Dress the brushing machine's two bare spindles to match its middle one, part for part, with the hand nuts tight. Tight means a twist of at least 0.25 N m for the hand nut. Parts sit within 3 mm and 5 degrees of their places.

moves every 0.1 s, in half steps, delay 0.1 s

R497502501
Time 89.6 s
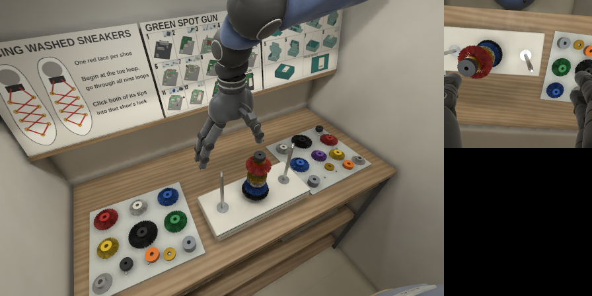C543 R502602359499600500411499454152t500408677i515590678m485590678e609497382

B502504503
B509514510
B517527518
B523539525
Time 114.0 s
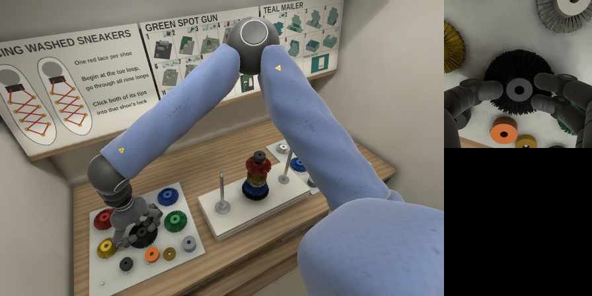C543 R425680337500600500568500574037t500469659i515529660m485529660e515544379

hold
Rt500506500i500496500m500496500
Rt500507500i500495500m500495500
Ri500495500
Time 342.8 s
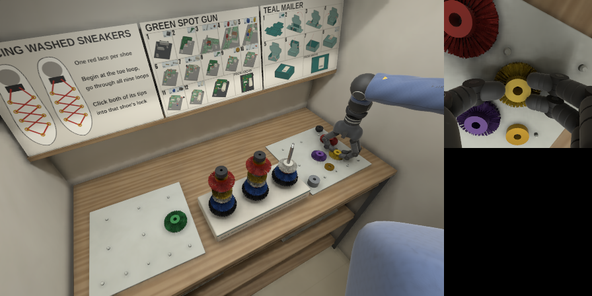C543 R626680433500600500575500434026t500472658i515520660m485521660e671563338

Rt500503500i500499500m500498500
Rt500506499i500499499m500496499
Rt500508498i500497498m500494498
Rt500505498i500497498m500496498
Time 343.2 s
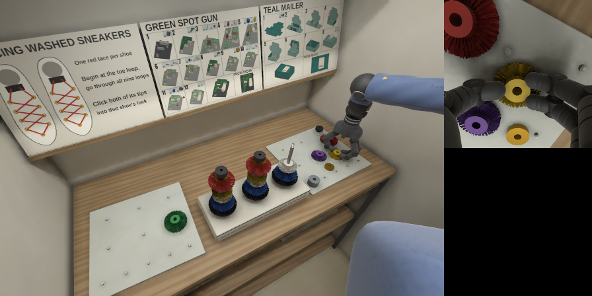C543 R626680433500600500575500434023t500474658i515518660m485520660e671563338

Rt500505499m500495499
hold
Ri500496498
Rt500505498i500495498m500495498
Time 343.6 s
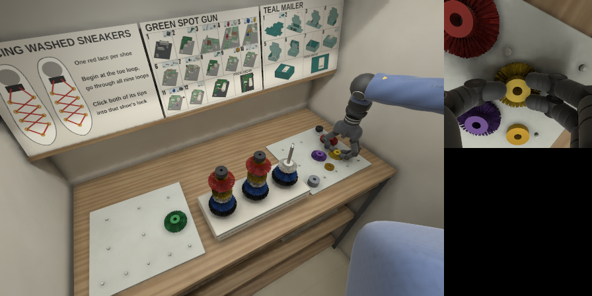C543 R626680433500600500575500434023t500474658i515518660m485520660e671563338

Rt500506498m500494498
R497488498
R495470497
R486444492m500494497
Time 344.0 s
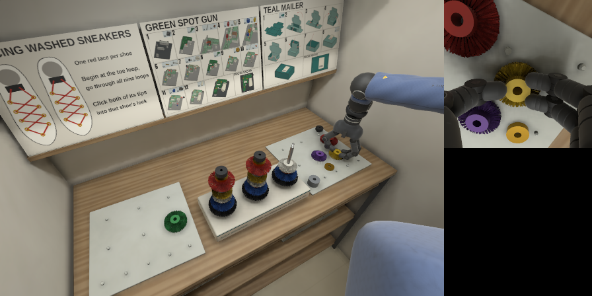C543 R626678433500600500575500434022t500474659i515518660m485520661e671563337

R476422486
R463412479
R455410474
R447412468e483448474
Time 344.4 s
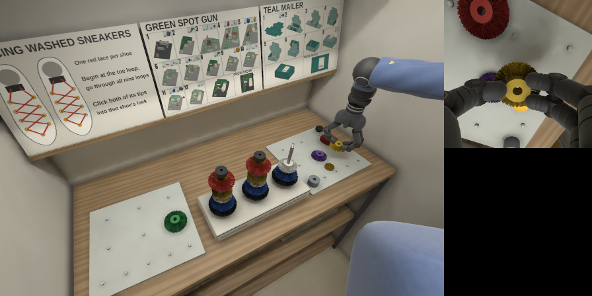C543 R620662429500600500575500434022t500475659i515518660m485520661e669555334

R440416464500500500500e475438472
R434420463e463426468
R429426460e464434470
R428430457e473452475
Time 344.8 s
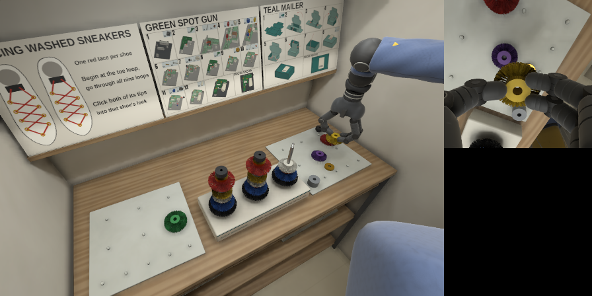C543 R607644421500600501575501434022t500475659i515518660m485520661e663542328

R426434456e464444470
R423438454e459438467
R419442452e465450473
R419448452
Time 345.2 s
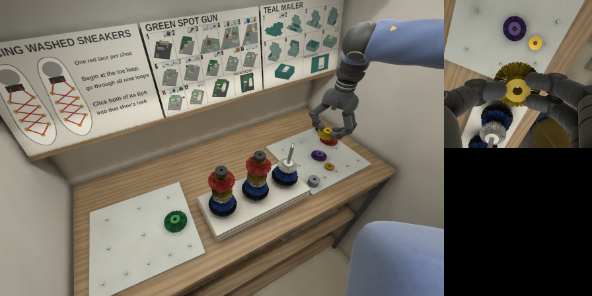C543 R591630411501600501575500434022t500475659i515518660m485520661e655529321

R416454453
R413458451
R410466447e460460477
R412476448e455456474
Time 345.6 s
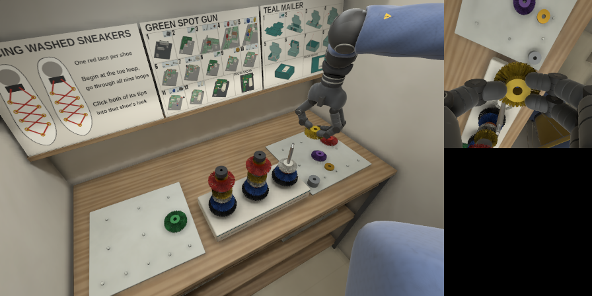C543 R574620400500600501575500434022t500475659i515518660m485520661e649522318

R411486450e464474487
R427498459e481492501
R444506469
R467506481
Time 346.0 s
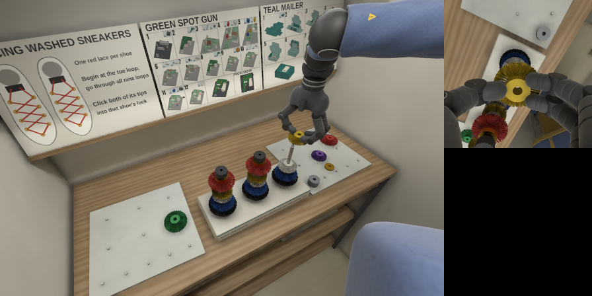C543 R557617389501600501575500434022t500475659i515518660m485520661e639515315

hold
R496502500
hold
hold
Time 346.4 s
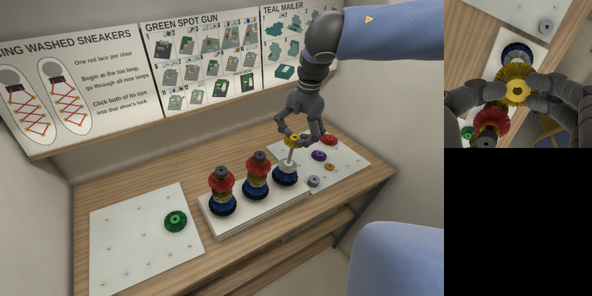C543 R555618388500600500575500434022t500475659i515518660m485520661e639515316

hold
hold
R499502502
hold
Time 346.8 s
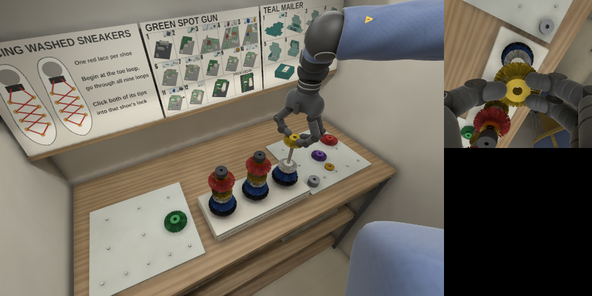C543 R554618388500600500575500434022t500475659i515518660m485520661e639515316

hold
hold
R497502501497500498500
R497506501494500499500t500506497m500493496
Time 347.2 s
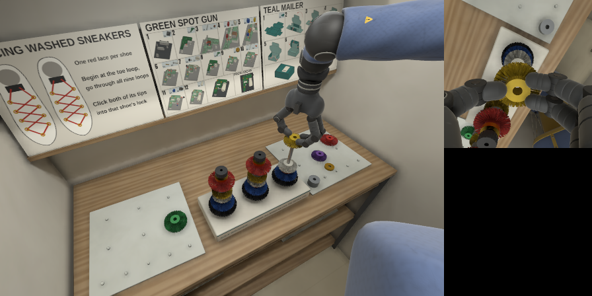C543 R555618388500600500575500434022t500475659i515518660m485520661e639516316

R497514501
R499522502
R500530500
R498536499
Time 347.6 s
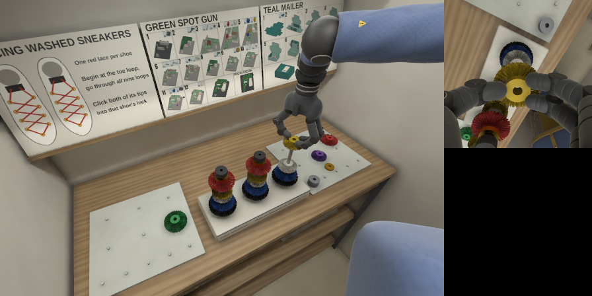C543 R555622388501600498575498434022t500475658i515518660m485520661e638517318

R497542501
R497550501
R498570499e511526525
R498580499
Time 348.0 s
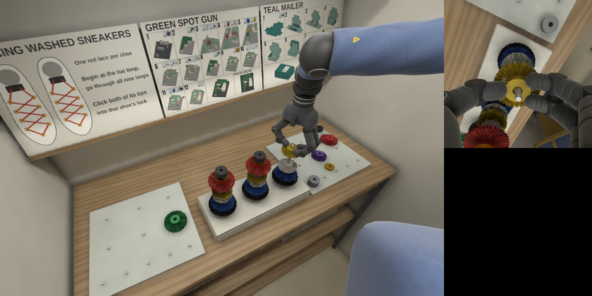C543 R555632388501600497575498434022t500475658i515518660m485520661e640521323

R498554499
R498524499
R498510499
R498514499
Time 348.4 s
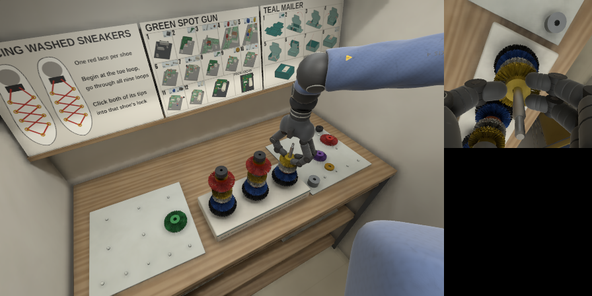C543 R555642388500600498575498434022t500475658i515518660m485520661e641526327

hold
R497504501
hold
hold
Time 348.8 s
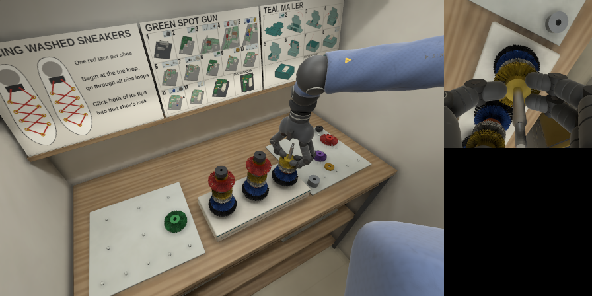C543 R555643388500600498575498434022t500475658i515518660m485520661e641527328

Rt500504499i500497499m500494497
R498498499t500501500i500499500m500498499
Rt500499500i500501500m500501500
Rt500498500i500502500m500502500
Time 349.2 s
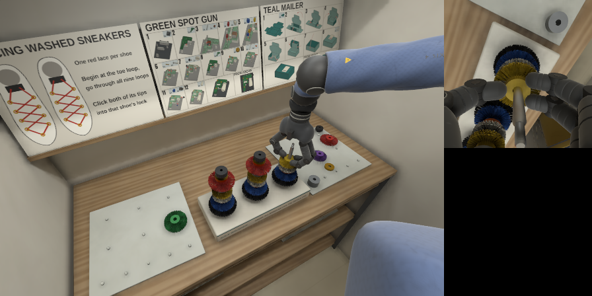C543 R555643388500600498575498434023t500474659i515518660m485520661e641527328

Rt500497500i500504500m500504500
Rt500496500i500505500m500505500
Rt500490501i500513500m500512500
Rt500493501
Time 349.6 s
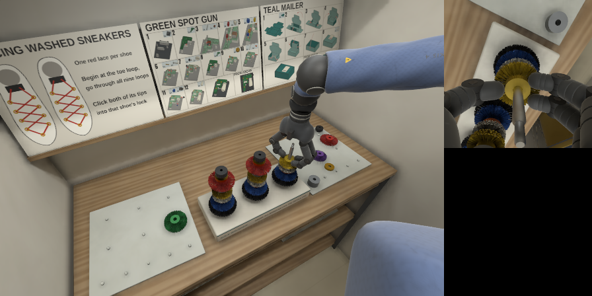C543 R555643388500600498575498434029t500471659i515522660m485524661e641527328

Rt500496500m500507499
R502498504
R514490515
R532490525
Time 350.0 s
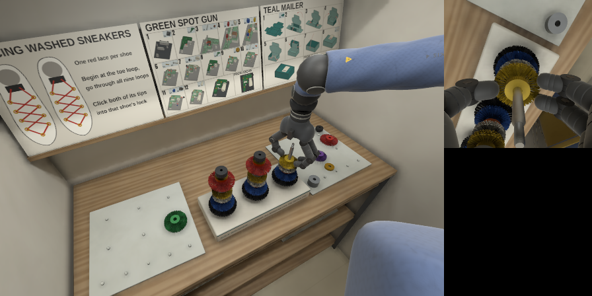C543 R555643389500600498575498434046t500465659i515533660m485533660e641527328

R551514531500502500500
R565546527501506498500
R567572512503510499500e550536505
R558584496504512500500e555542504
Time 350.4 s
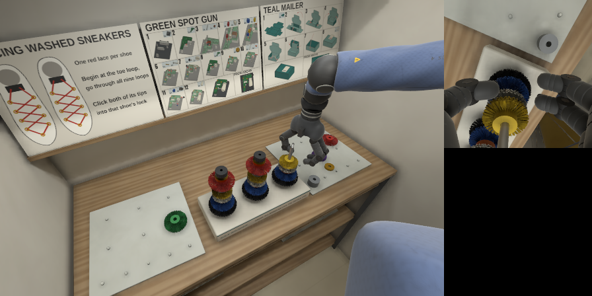C543 R567648395501600498573498432046t500465659i515533660m485533660e647530328

R549588486504514500500e557546505
R545580486503512499500
R535560490503506499500
R526538494
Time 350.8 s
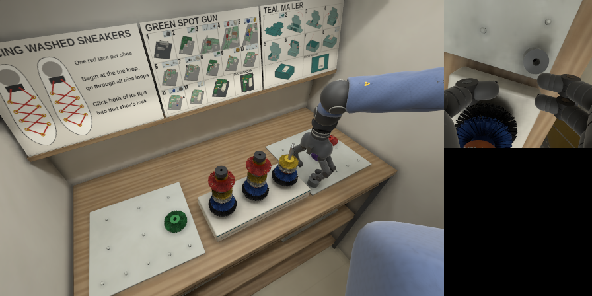C543 R578666393500600500567500425046t500465659i515533660m485533660e657539330

R513518498
R503506499
hold
hold
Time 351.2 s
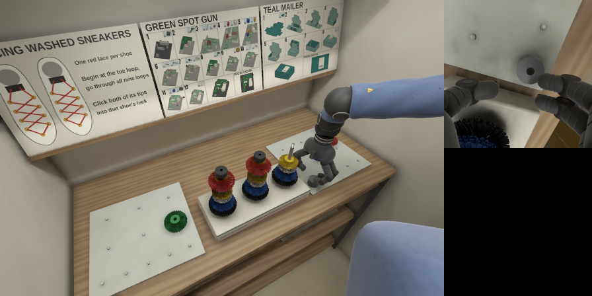C543 R581669393500600500566500425046t500465659i515533660m485533660e661542330

hold
R515508497
R532518495
R530526496
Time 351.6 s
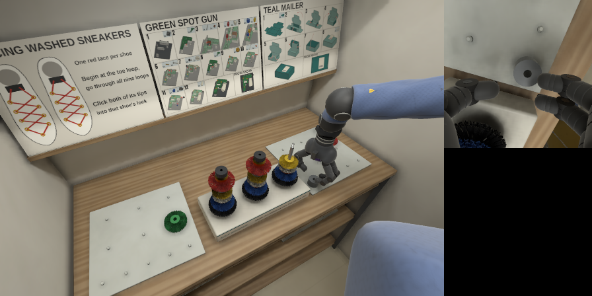C543 R584670393500600500566500425046t500465659i515533660m485533660e662542330

R515528497
R503528499e504510505
R498526499
R498522499
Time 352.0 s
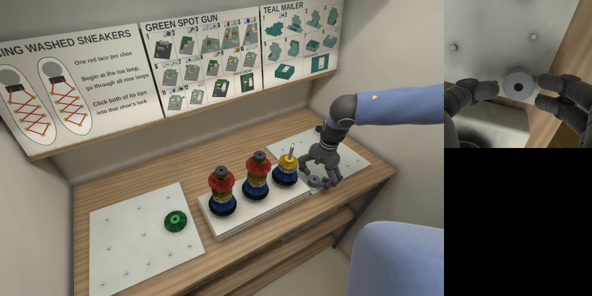C543 R587676392500600500566500425046t500465659i515533660m485533660e665545330

R500516500
hold
hold
hold
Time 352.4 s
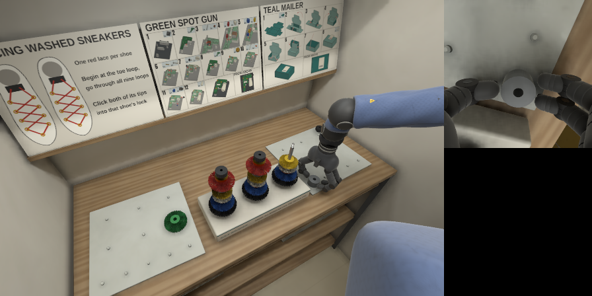C543 R587679392500600500566500425046t500465659i515533660m485533660e665547331

hold
Rt500503500i500495500m500496500
Rt500504500m500495500
Ri500495500
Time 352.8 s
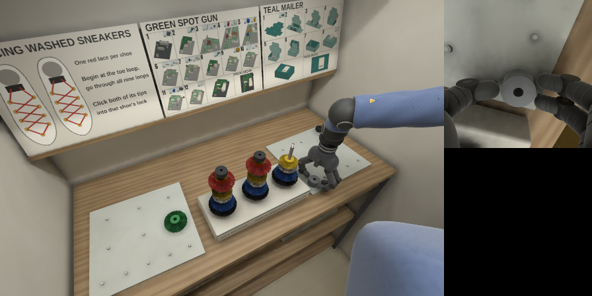C543 R587679392500600500566500425043t500466659i515531660m485532660e665547331

Rt500506500i500495500m500495500
Ri500495500m500495500
Rt500499500i500495500m500499500
Rt500501499i500498499
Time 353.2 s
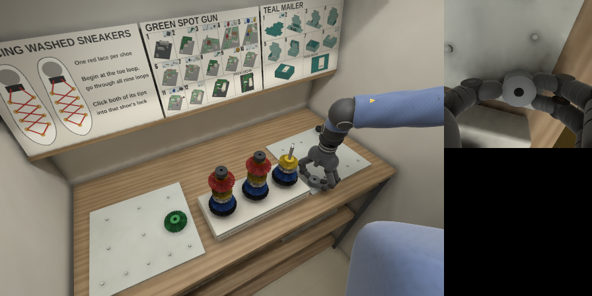C543 R587679392500600500566500425035t500470659i515527661m485528660e665547331

Rt500504498i500497498m500497499
Rt500507497i500496497m500496498
Rt500504498i500498498m500497499
Rt500505499i500496499m500496499
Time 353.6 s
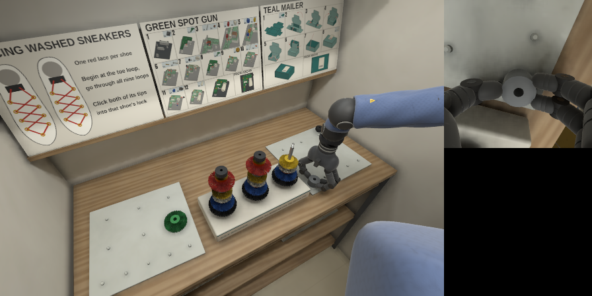C543 R587679392500600500566500425034t500470658i515526660m485527660e665547331

Rt500505499
hold
R498498499t500505498i500495498
R498482499
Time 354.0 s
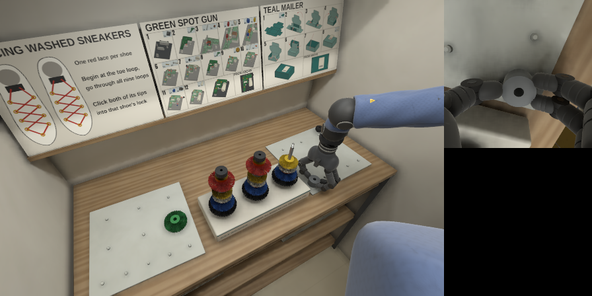C543 R587679392500600500566500425034t500470659i515526660m485527660e665547331

R496458500m500495498
R493432501
R491412500e492454466
R488400498498496499500e486444460
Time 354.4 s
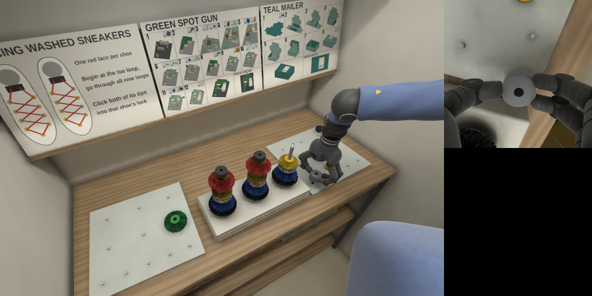C543 R586668392500600501566501425034t500470659i515526660m485527660e665543328

R480394498498494499500t500506498i500494498m500495498e481446460
R476394498498494499500e478448462
R471396498498494499500e472448464
R463398497500494500500e467448470
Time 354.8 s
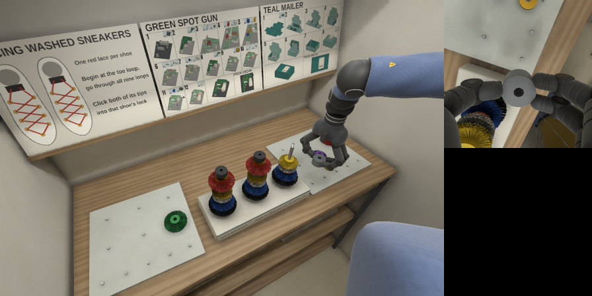C543 R582645392500600500569500428034t500470659i515526660m485527660e661531319

R455402498500494500500e462452474
R446406495498492499500e454454479
R435416493498492499500e447458484
R422436492500494500500e444466494
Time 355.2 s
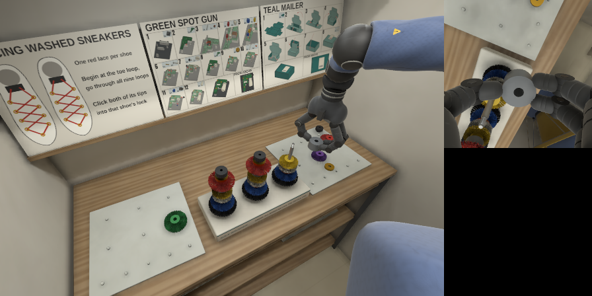C543 R572624390500600500573500432034t500470659i515526660m485527660e652520314

R417458492500496500500e447476504
R428484494e459490516
R446502495e474500517
R471510498e491504511
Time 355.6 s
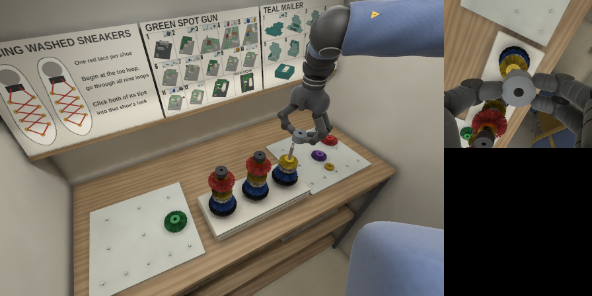C543 R557616388501600500575500434034t500470659i515526660m485527660e640515314

R489506499
hold
hold
R497506501497500501500
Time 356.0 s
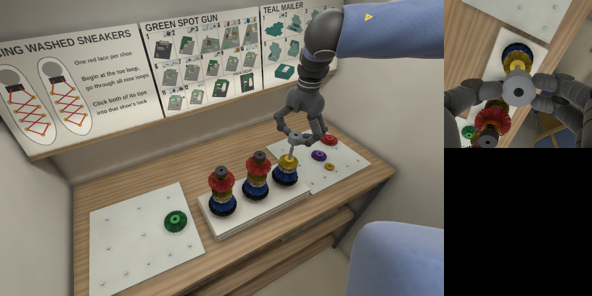C543 R555617388500600500575500434034t500470659i515526660m485527660e638515316

R496512502
R496518502498500499500
R497522501
R498528499
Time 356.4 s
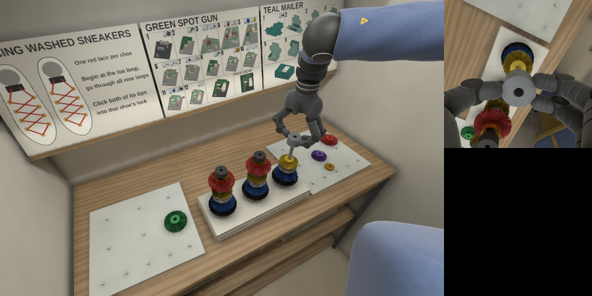C543 R554619388500600499575499434034t500470659i515526660m485527660e638516317

R498534499
R498542499
R498548499
R498550499
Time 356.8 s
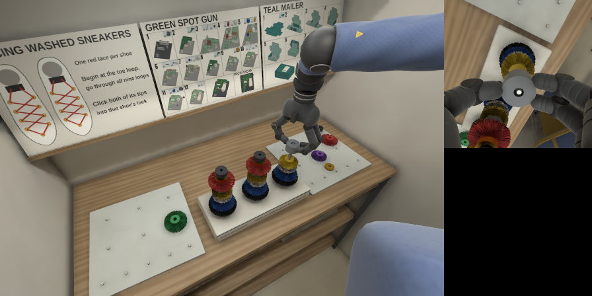C543 R554628388500600499575499434034t500470659i515526660m485527660e639519321

R497548501e507518516
R497536501
R497524498
R498512499
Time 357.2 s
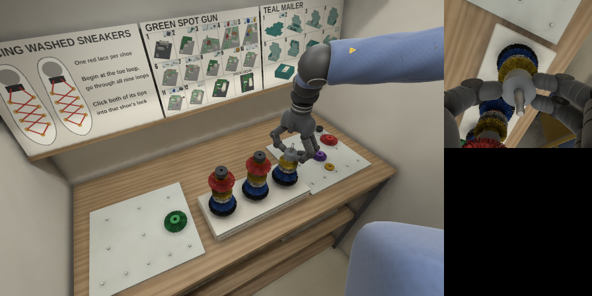C543 R554637388500600499575499434034t500470659i515526660m485527660e640523325

hold
hold
Rt500505498i500496498m500496498
R497498501t500502499i500498499m500498499
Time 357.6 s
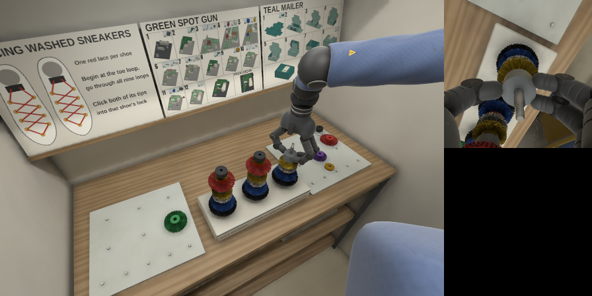C543 R554638388500600499575499434034t500470659i515526660m485527660e641524325

Rt500499500i500501500m500501500
R498498499t500498500i500502500m500502500
Rt500496500i500503500m500503500
Rt500495500i500504500m500504500
